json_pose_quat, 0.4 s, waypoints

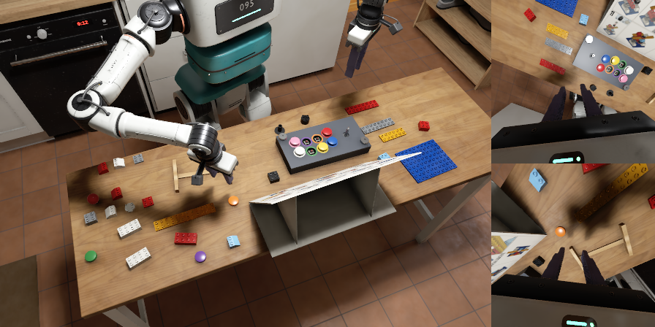R 401 -270 96, -11 21 -97, -88 -47 0, 43. L 380 250 232, 0 0 -100, 30 -95 0, 37. Base. Camera 928 -543 1046, -46 31 -83, 57 82 -1
{"right": {"position": [0.401, -0.270, 0.096], "rotation": [0.062, -0.852, 0.511, 0.099], "gripper": 0.043}, "left": {"position": [0.380, 0.250, 0.232], "rotation": [0.002, 0.988, 0.154, -0.001], "gripper": 0.037}, "base": [0.000, 0.000, 0.000]}

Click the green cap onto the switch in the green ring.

{"right": {"position": [0.387, -0.434, 0.087], "rotation": [0.035, -0.836, 0.545, 0.056]}}
